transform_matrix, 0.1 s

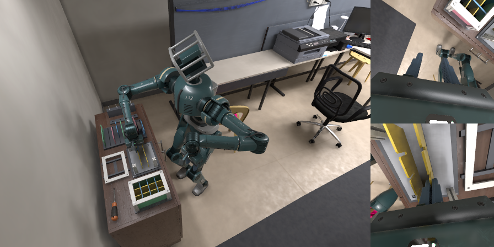R 459 -89 882, 0 1 -100, 94 -34 -1, 3. L 349 330 1078, 0 0 -100, 0 -100 0, 44. Base. Camera 741 727 1975, -46 -52 -72, -75 67 -1
right matrix: 0.335 0.942 -0.003 0.459 0.942 -0.335 0.010 -0.089 0.008 -0.006 -1.000 0.882; gripper: 0.003
left matrix: 1.000 0.001 0.002 0.349 0.001 -1.000 -0.002 0.330 0.002 0.002 -1.000 1.078; gripper: 0.044
base: 0.000 0.000 0.000

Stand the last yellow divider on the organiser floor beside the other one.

right matrix: 0.336 0.942 -0.002 0.459 0.942 -0.336 0.010 -0.089 0.009 -0.005 -1.000 0.878; gripper: 0.000
left matrix: 1.000 0.000 0.001 0.349 0.000 -1.000 -0.002 0.330 0.001 0.002 -1.000 1.078
